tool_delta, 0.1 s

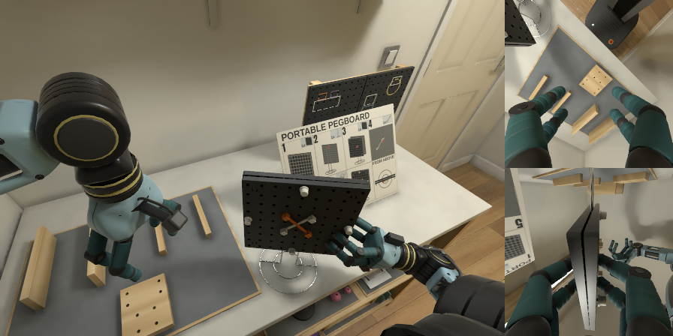R 181 457 302, -95 -24 21, -21 -2 -98, 18, tips 19 -17 130, 19 17 130, -19 17 131, -19 -17 131. L -164 332 201, -6 100 3, -43 0 -90, 63, tips 18 40 131, 19 -40 131, -19 -40 131, -19 40 131. Base. Head -27 41. Camera 1476, 0 66 75, 100 0 0

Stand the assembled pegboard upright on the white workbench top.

R500500500500499500485t500515495i500474486m500473486r501525487 L500500500500500500501t500500500i500499500m500500500r500500501 B500500500
